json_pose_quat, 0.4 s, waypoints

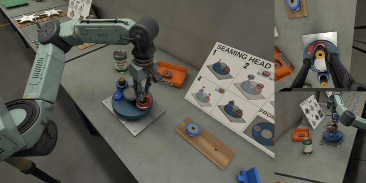R 608 -108 160, 0 0 -100, -99 17 0, 28. Base. Camera 300 -393 596, 49 50 -72, 70 -71 -2
{"arm": {"position": [0.608, -0.108, 0.160], "rotation": [0.001, 0.644, -0.765, -0.001], "gripper": 0.028}, "base": [0.000, 0.000, 0.000]}

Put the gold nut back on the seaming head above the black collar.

{"arm": {"position": [0.608, -0.110, 0.152], "rotation": [0.000, 0.644, -0.765, -0.001], "gripper": 0.017}}
